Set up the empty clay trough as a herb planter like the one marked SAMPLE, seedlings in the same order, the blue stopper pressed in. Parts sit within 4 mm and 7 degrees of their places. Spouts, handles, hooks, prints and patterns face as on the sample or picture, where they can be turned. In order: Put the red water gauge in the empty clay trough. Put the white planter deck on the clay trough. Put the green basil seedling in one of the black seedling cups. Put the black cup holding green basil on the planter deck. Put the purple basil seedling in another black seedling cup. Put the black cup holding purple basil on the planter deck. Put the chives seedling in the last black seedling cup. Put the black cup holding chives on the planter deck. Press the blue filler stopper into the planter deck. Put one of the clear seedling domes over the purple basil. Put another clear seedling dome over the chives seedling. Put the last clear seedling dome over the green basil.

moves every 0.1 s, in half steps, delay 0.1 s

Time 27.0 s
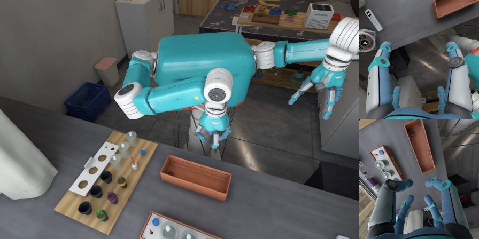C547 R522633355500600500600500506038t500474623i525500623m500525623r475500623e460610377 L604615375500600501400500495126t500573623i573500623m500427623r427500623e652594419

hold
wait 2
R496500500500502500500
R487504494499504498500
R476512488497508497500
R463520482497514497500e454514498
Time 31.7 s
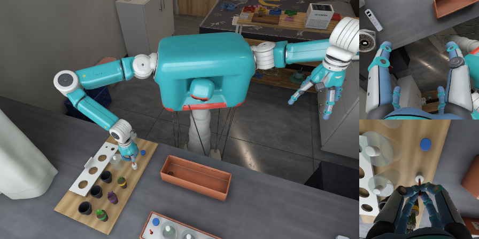C547 R434714390500600500556500417004t500493624i510500623m500511624r490500623e381628427 L604615375500600501400500495126t500573623i573500623m500427623r427500623e651594419

R502494499t500500499i494500500m500500499r506500500
R508480499i494500499m500500499r506500499
R518462495t500505497i495500497m500493496r505500497
R539448489500502500500t500509496i491500494m500487494r509500494
R564442482500506500500t500511495i487500491m500485492r513500491e521498454 Le502500499
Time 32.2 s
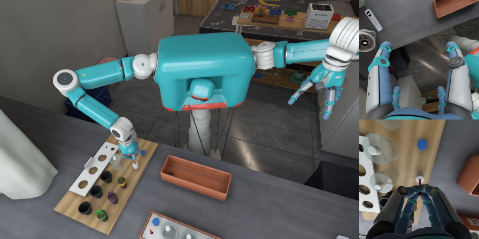C547 R438707388500600500555500416002t500495623i508500624m500510623r493500624e382627424 L604615375500600501400500495126t500573623i573500623m500427623r427500623e651594419

R581446478500508500500
R590454477500508500500i488500493r511500493
R592462478500508500500m500485492
R593466475500508500500
R595472474500510500500
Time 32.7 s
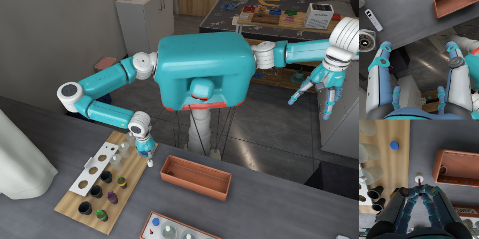C547 R462696382500600500549500413001t500496623i507500623m500510624r493500623e394632404 L604615375500600501400500495126t500573623i573500623m500427623r427500623e652594419

R595484474500510500500
R580516480500508500500
R557544487500508500500i490501494r511501494
R529552493499508498500
R508546499499506498500
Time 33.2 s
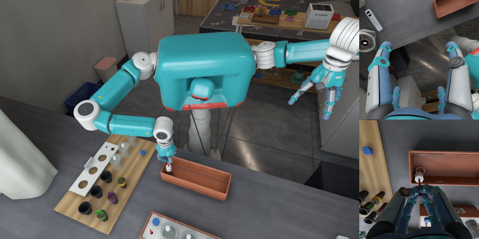C547 R481702377500600501541501409001t500496623i507500623m500510624r493500623e410642391 L604615375500600501400500495126t500573623i573500623m500427623r427500623e652594419

R501530502
R499514503i490501494m500484491r510501494
R498506501498500501500
R498502501i490501494r510501494
Ri490501494r510501494
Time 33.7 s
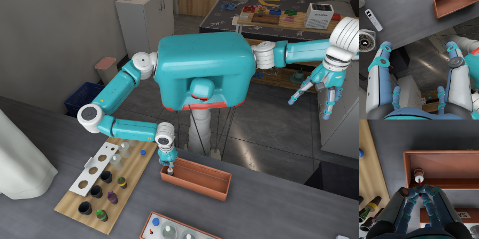C547 R481707377500600500540500408001t500496623i507500623m500510624r493500623e411645391 L604615375500600501400500495126t500573623i573500623m500427623r427500623e652594419

R501498502t500509495i490502494r510502494
Ri490502495r510502495
Ri490502495r510502495
Ri490502495r510502495
Ri490502495m500483491r510502495
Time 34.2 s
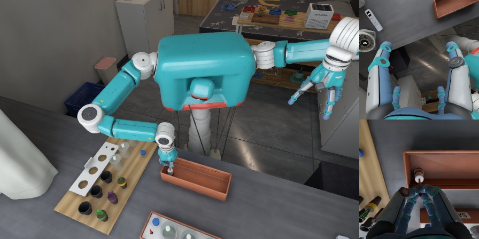C547 R481707377500600500540500408001t500496623i507500623m500510624r493500623e411645391 L604615375500600501400500495126t500573623i573500623m500427623r427500623e652594419

Ri490502494r510502494
Ri490502494r510502494
Ri490502494r510502494
R498502505497500499500i491502494m500483490r510502494
R495506508496500495500i491502494r509502494
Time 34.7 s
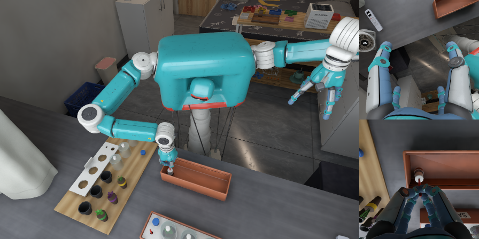C547 R481707377500600499540499408001t500496623i507500623m500510624r493500623e410645392 L604615375500600501400500495126t500573623i573500623m500427623r427500623e652594419

R494512507i491502495r509502495e490502508
R497516503i491502495r509502495
R500518500t500510494i491502495r509502495
R501518502i491502495r510502495
R501518502i491502495r509502495
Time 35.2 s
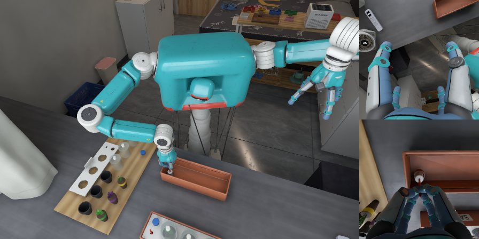C547 R480712377502600498540498408001t500496623i507500623m500510624r493500623e409647393 L604615375500600501400500495126t500573623i573500623m500427623r427500623e652594419

R501516502i491503495r509502495
R501508502i491502495m500482489r509503495
Ri491502495r509503495
R499498503i491502495r509503495
Ri491502496r509503495
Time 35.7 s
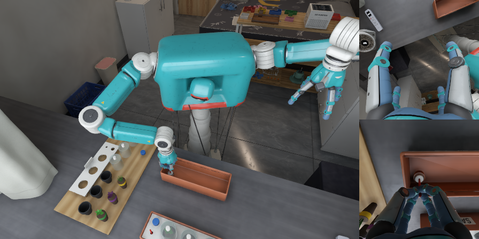C547 R480715378502600498540498408001t500496623i507500623m500510624r493500623e409648393 L604615375500600501400500495126t500573623i573500623m500427623r427500623e652594419

Rt500508496i494502497m500486493r507502497
Rt500503499i498501499m500495498r502501499
R500500500t500499500i501500500m500501500r499500500
Rt500498500i502500500m500502500r498500500
Rt500497499i503500499m500503499r497500499
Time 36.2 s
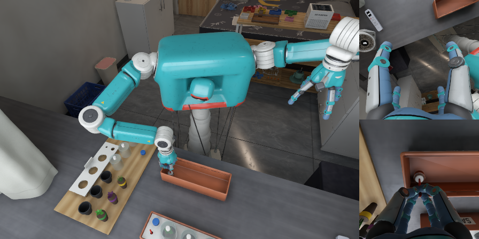C547 R480715378502600498540498408004t500494624i509500624m500512624r491500624e409648393 L604615375500600501400500495126t500573623i573500623m500427623r427500623e652594419

Rt500496499i504500499m500504499r495500499
R499492503t500486500i512500500m500511500r488500500
R496474501t500483500i515500500m500514500r485500500
R486460503m500510500
R454466509
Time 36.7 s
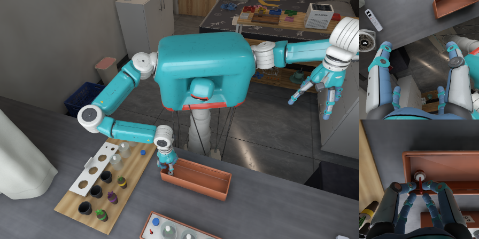C547 R479710378502600498540498408032t500478623i521500623m500523623r479500623e408646394 L604615375500600501400500495126t500573623i573500623m500427623r427500623e652594419

R418478514
R398490518
R394494519
R394498519
R393500517501500502500
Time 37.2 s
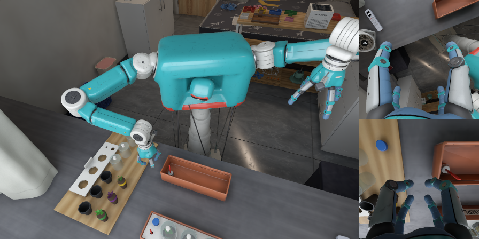C547 R453708382502600498540498408036t500476623i525500623m500525623r475500623e388635412 L604615375500600501400500495126t500573623i573500623m500427623r427500623e652594419

R393500517
R393500517
R393500517
R394500519
R394500519503500501500
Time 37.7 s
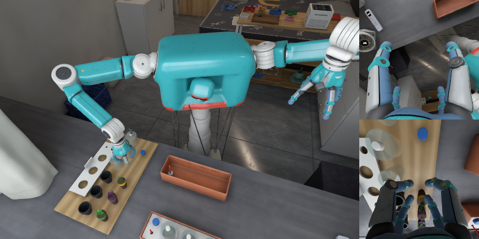C547 R423709386501600499540498408036t500476623i525500623m500525623r475500623e379620433 L604615375500600501400500495126t500573623i573500623m500427623r427500623e652594418

R393500517
R393500517501500502500
R394502519
R394506519
R395510517
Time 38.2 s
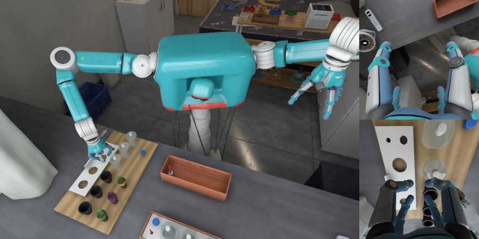C547 R394710391501600500540500408036t500476623i525500623m500525623r475500623e378610445 L604615375500600501400500495126t500573623i573500623m500427623r427500623e652594418

R401522516501500502500
R410534517
R438540511
R468540506
R488528502
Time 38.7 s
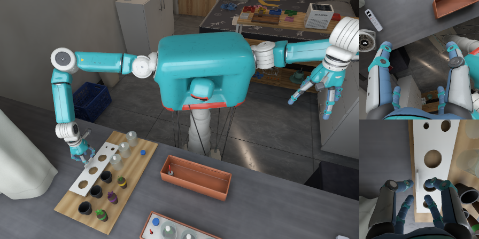C547 R374719394500600500540500408036t500476623i525500623m500525623r475500623e378614445 L604615375500600501400500495126t500573623i573500623m500427623r427500623e652594419

R496514501
R501504502
R503502501
hold
hold
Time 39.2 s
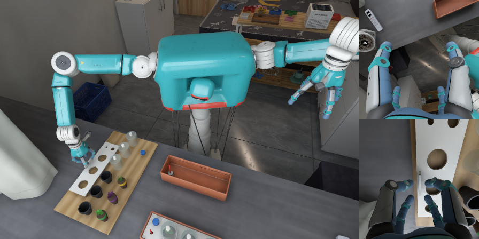C547 R374722394500600500540500408036t500476623i525500623m500525623r475500623e377616444 L604615375500600501400500495126t500573623i573500623m500427623r427500623e652594419

hold
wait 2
R501508502t500505500i496500500m500495500r504500500
R503520501500498500500
R501526502m500495500r504500500
R500524500t500505500i496500500m500494500r504500500e501516485
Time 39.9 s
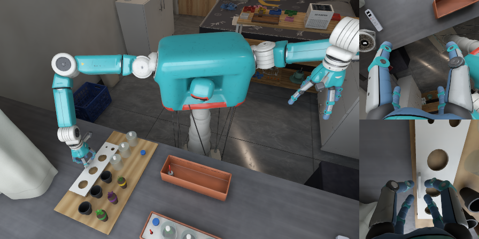C547 R375725394500600500541500409029t500480623i522500623m500521623r478500623e377618443 L604615375500600501400500495126t500573623i573500623m500427623r427500623e652594419

R500514500t500504500i496500500m500495500r504500500
R502502499t500504500i496500500m500494500r504500500
Rt500505500i496500500m500494499r505500500
Ri496500500m500494499r505500500
Rt500505500i496500500m500494500r505500500
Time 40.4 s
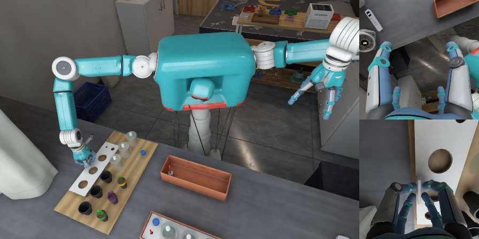C547 R374728394500600500541500409015t500486623i517500623m500514623r483500623e377619441 L604615375500600501400500495126t500573623i573500623m500427623r427500623e652594418

Rt500505500i495500500r505500500
Rt500500499i495500500m500501500r505500500
Rt500499500i495500500m500501499r505500500
R500496500i495500500r503500500
R500478500t500514493i482500489m500479488r518500489
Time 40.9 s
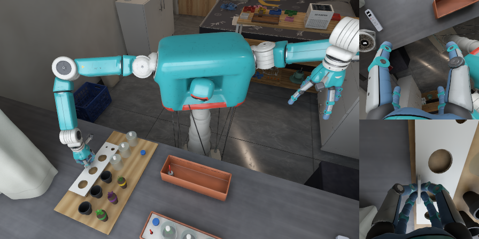C547 R374728394500600500541500409013t500487623i512500624m500513623r488500624e377619441 L604615375500600501400500495126t500573623i573500623m500427623r427500623e652594418

R500454500t500526482i467500472m500464472r533500472
R503428501t500533472i460500455m500458456r541500455
R512410498t500530474i462500458m500460458r539500457
R535412491i462500460
R561424485500498500500t500529475
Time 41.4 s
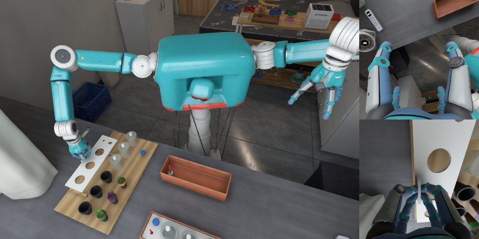C547 R378709393500600500541500409005t500491621i509500622m500509622r490500623e379608448 L604615375500600501400500495126t500573623i573500623m500427623r427500623e652594418

R581444482500490500500
R592462478500482500500
R598478476500474500500
R600486477500466500500
R602492476500464500500
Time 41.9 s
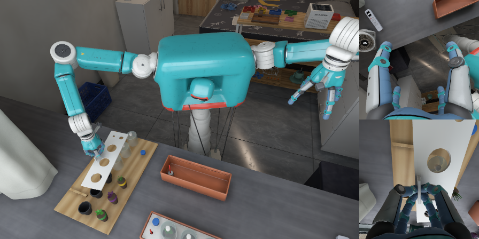C547 R403700387499600500558501418004t500491621i509500622m500509622r490500623e379609444 L604615375500600501400500495126t500573623i573500623m500427623r427500623e652594418

R602494476500464500500
R602494476500464500500
R600496477500462500500e513546429
R600496477500462500500e521542421
R602494476500464500500
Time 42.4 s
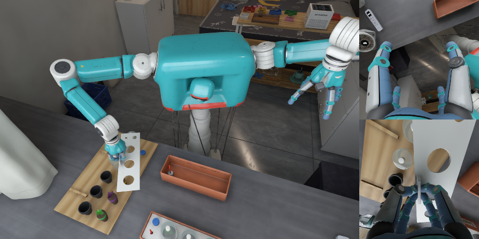C547 R430699380498600499582502443004t500491621i509500622m500509622r490500623e381621427 L604615375500600501400500495126t500573623i573500623m500427623r427500623e652594419

R603494478500464500500
R600494477498464501500i463500460m500460457
R600494477498464501500
R602496476500464500500
R600496477500464500500
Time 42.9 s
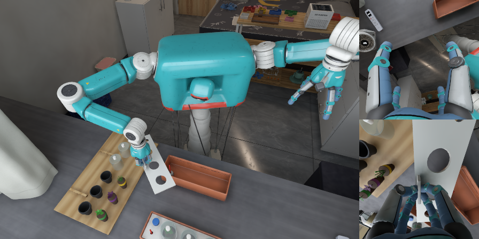C547 R458699374497600498597502474004t500491621i509500622m500509622r490500623e395633404 L604615375500600501400500495126t500573623i573500623m500427623r427500623e652594419

R601494479498464501500
R601494479498464501500
R600494477500464500500
R600496477500464500500e592508443
R601498479498464501500
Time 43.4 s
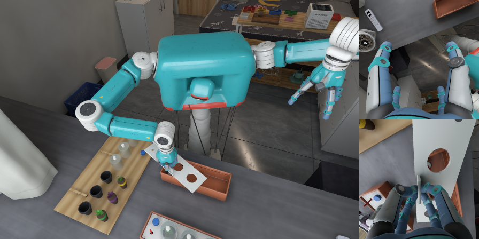C547 R486698367497600497600503509004t500491621i509500622m500509622r490500623e417638386 L604615375500600501400500495126t500573623i573500623m500427623r427500623e652594419

R597500480498464501500
R591504480500464500500
R569512484500470500500
R545518489498476501500t500528476i463501461m500460456r539501456
R520516497
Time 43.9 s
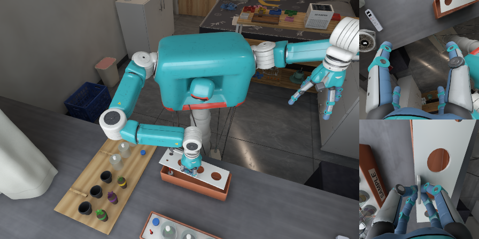C547 R507701362497600495592505538004t500491621i509500622m500509622r490500623e438641378 L604615375500600501400500495126t500573623i573500623m500427623r427500623e652594418

R504508500500496500500
R499504503
hold
hold
R501498502
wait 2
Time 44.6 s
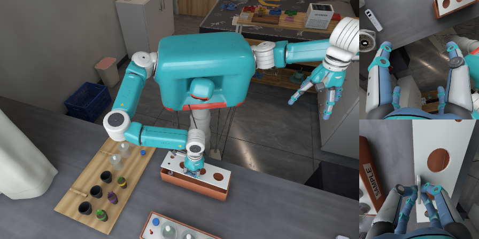C547 R508703362497600495592505540005t500491621i509500622m500509622r490500623e439642378 L604615375500600501400500495126t500573623i573500623m500427623r427500623e652594418

hold
R499502503503500497500
R497508503504502494500
R496518501502502495500
R496524500i463501462m499459455r540501456
R498526501
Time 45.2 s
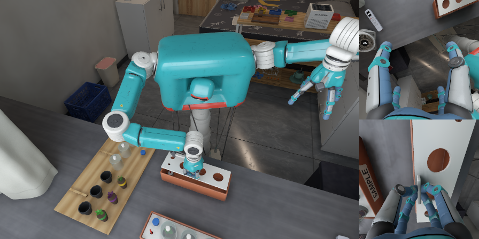C547 R508707362500600497592501539005t500491621i509500622m500509622r490500623e437645379 L604615375500600501400500495126t500573623i573500623m500427623r427500623e652594419

R499520503
R501512502
R501506502
R503502503
R506502504
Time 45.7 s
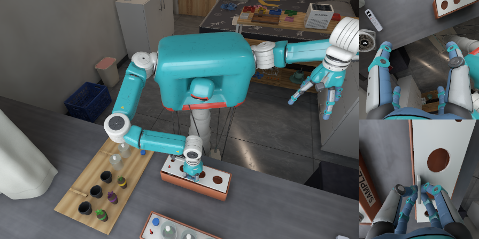C547 R507711362500600497592501539004t500491621i509500622m500509622r490500623e438647380 L604615375500600501400500495126t500573623i573500623m500427623r427500623e652594419

R503506503504500499500
R498512501507500495500
R495518498510500492500
R495520498509500490500i463501462m499459454r540501455
R496512500i463501463m499459454r540501456
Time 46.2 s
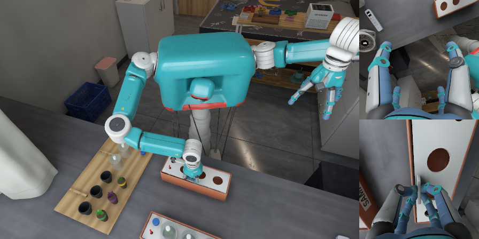C547 R508715362504600503592495539004t500491621i509500622m500509622r490500623e437650381 L604615375500600501400500495126t500573623i573500623m500427623r427500623e652594419

Ri463501463m499459454r539501457
R498498501i463501463m499459454r539501457
Ri463501463m499459454r539501457
Rt500523484i469501474m499465468r534501470
R500500500t500508495i488501493m500486491r514501492
Rt500499500i501500500m500501500r499500500
R501500502502500499500t500498500i502500500m500502500r498500500
Rt500497500i503500500m500503500r496500500
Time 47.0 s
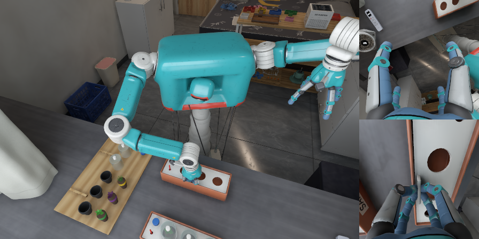C547 R507716361506600504592493539008t500489622i511500623m500511622r489500623e436651381 L604615375500600501400500495126t500573623i573500623m500427623r427500623e652594419

R499502503t500497500i503500500m500504500r496500500
R499500503t500486500i514500500m500514500r486500500
Rt500475500i525500500m500525500r476500500
R500490500t500476500i522500500m500522500r479500500
R496474500t500487500i515500500m500514500r486500500
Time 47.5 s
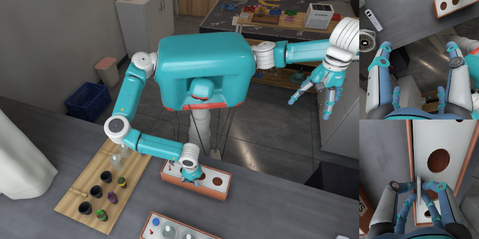C547 R507717361506600505592493539041t500472622i526500623m500526623r474500623e436651381 L604615375500600501400500495126t500573623i573500623m500427623r427500623e652594419

R486458497i506500500m500506500
R453462484498500501500t500501501
R418474471
R399486466499500503500e429474521
R395492465e432474524
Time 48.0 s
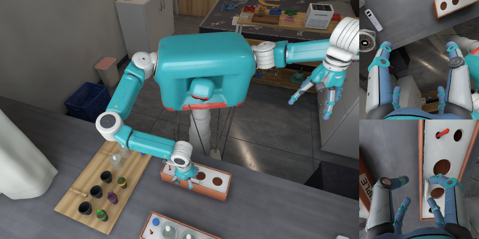C547 R494709356506600504592493539058t500464623i536500623m500536622r464500623e424644384 L604615375500600501400500495126t500573623i573500623m500427623r427500623e652594419

R397492465499500503500m500500501
R397494465
R395496465499500503500
R395496465
R397494465499500503500
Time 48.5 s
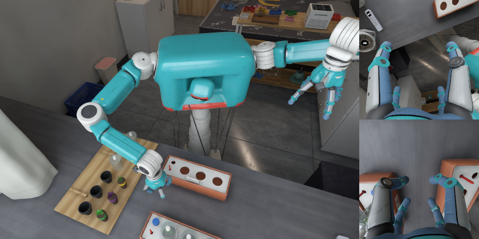C547 R465708346503600503592496539058t500464623i536500623m500536623r464500623e408640392 L604615375500600501400500495126t500573623i573500623m500427623r427500623e652594418

R395494465
R395494465496500501500
R397494465496500501500
R395496465499500503500e486488509
R395496465499500503500
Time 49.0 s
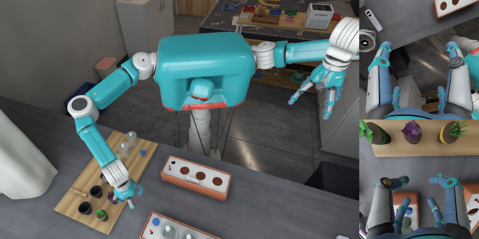C547 R437708336502600501592497539058t500464623i536500623m500536623r464500623e401637397 L604615375500600501400500495126t500573623i573500623m500427623r427500623e652594419

R398494464497500503500
R404496466497500503500
R422496474
R444500483
R470502490
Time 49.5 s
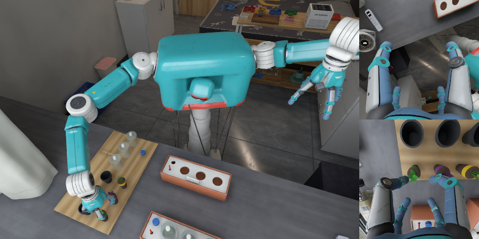C547 R412707327501600500592499539058t500464623i536500623m500536623r464500623e402638397 L604615375500600501400500495126t500573623i573500623m500427623r427500623e652594419

R490504497499500503500
R501504502
R501502504
R501500502
hold
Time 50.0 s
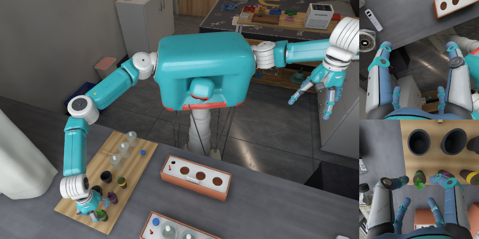C547 R410709327500600500592501539058t500464623i536500623m500536623r464500623e402638397 L604615375500600501400500495126t500573623i573500623m500427623r427500623e652594419

hold
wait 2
R501524502t500505500i496500500m500495500r505500500
R501552504
R501560504t500505500m500495500
R500548500t500505500i496500501m500494500r505500500
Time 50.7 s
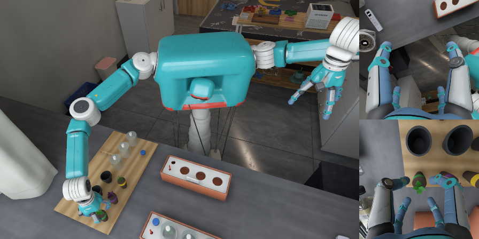C547 R410717327500600500592500539051t500468623i533500623m500532623r468500623e404643396 L604615375500600501400500495126t500573623i573500623m500427623r427500623e652594419

R501526502t500505500i496500501m500494500r505500500
R501506502t500505500i496500500m500494500
Rt500505500i494500500m500494500r505500500
Rt500505500i494500500m500494500r505500500
Rt500505500i495500500m500494500r505500500
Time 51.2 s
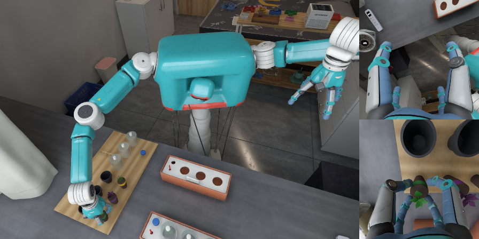C547 R410722327500600500592501539036t500475623i527500623m500525623r474500623e406646396 L604615375500600501400500495126t500573623i573500623m500427623r427500623e652594419

Rt500501500i494500500m500499500r505500500
R499494503i494500499r505500500
R499474503t500503499i497500499m500495498r502500499
R494452502t500506498i495500498m500491497r505500498
R479428508e473456513
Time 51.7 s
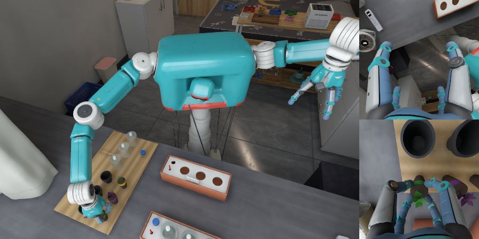C547 R409719327499600500592501539033t500477624i523500624m500523624r477500624e404643396 L604615375500600501400500495126t500573623i573500623m500427623r427500623e652594419

R460418518
R433440528m500493498
R417470536i495500498
R424490531r505500498
R445498523
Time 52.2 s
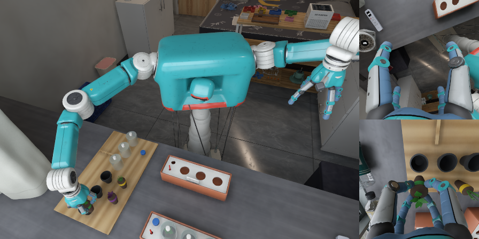C547 R394705333499600500592501539031t500478623i523500623m500522624r477500623e394635404 L604615375500600501400500495126t500573623i573500623m500427623r427500623e652594418

R473504513
R493506503
R498506501
hold
hold
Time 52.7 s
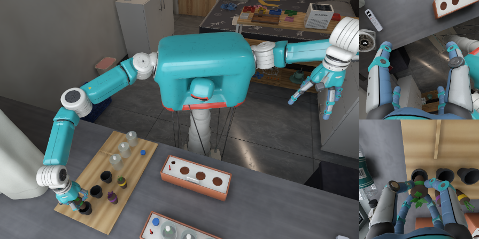C547 R388707335500600500592501539030t500478623i523500623m500522624r477500623e393636405 L604615375500600501400500495126t500573623i573500623m500427623r427500623e652594418

hold
R503498501
hold
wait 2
R501500502
R501506502
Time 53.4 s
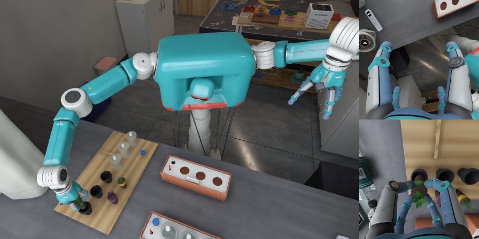C547 R389707335499600500592501539029t500479623i523500623m500521623r477500623e394636405 L604615375500600501400500495126t500573623i573500623m500427623r427500623e652594419

R499520503
R499530503
R501536502
R501538502
R501530502
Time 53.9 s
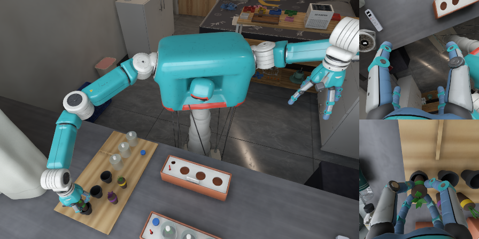C547 R389715335500600500592500539029t500479623i523500623m500521623r478500623e395641404 L604615375500600501400500495126t500573623i573500623m500427623r427500623e652594419

R499520503
R499516503
R499514503
hold
hold
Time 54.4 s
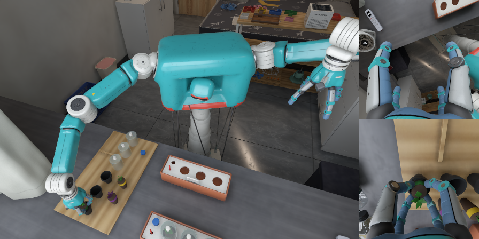C547 R389721335500600500592500539029t500479623i523500623m500521623r478500623e397644404 L604615375500600501400500495126t500573623i573500623m500427623r427500623e652594419

hold
hold
R500498500t500502500i496500499m500496499r504500499
R500500500t500501500i499500500m500499500r501500500
Rt500499500i501500500m500501500r499500500
R500498500t500498500i502500500m500502500r498500500
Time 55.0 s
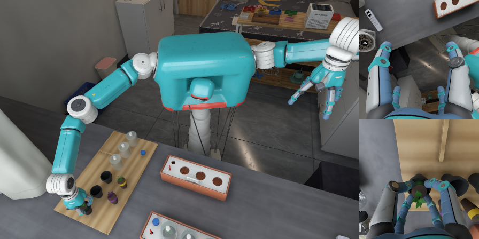C547 R389721335500600500592501539030t500478624i523500623m500522624r477500623e397644403 L604615375500600501400500495126t500573623i573500623m500427623r427500623e652594419

Rt500496500i504500500m500503500r496500500
Rt500495500i505500500m500505500r495500500
Rt500488500i512500500m500515499r488500500
Rt500486500i513500500m500520499r487500500
hold
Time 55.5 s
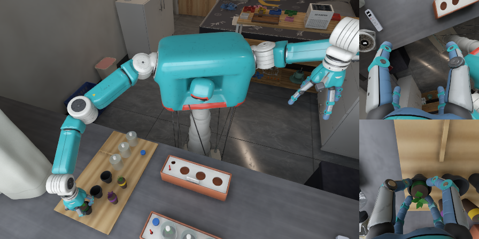C547 R389721335500600500592501539053t500467624i533500623m500533623r467500623e397644403 L604615375500600501400500495126t500573623i573500623m500427623r427500623e652594418

Rm500507500
Rm500499500
R499498503t500505500i495500500m500496500r505500500
R501508502m500495500r505500500
R500516500t500506500m500495500
R500512500t500506500i495500500m500495500r505500500
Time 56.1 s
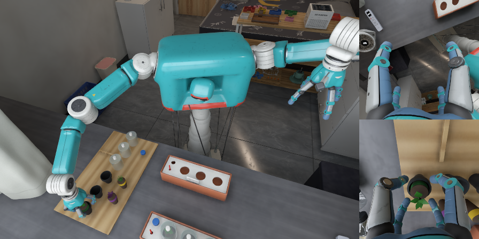C547 R389723335500600500592500539059t500465624i535500623m500538623r465500623e398645403 L604615375500600501400500495126t500573623i573500623m500427623r427500623e652594418

Rt500506500i494500500m500495500r505500500
Rt500506500m500495500r505500500
Rt500501500i499500500m500495500r501500500
R501494502t500504498i496500498m500497499r504500499
R503476501t500507497i490500497m500492498r509500497
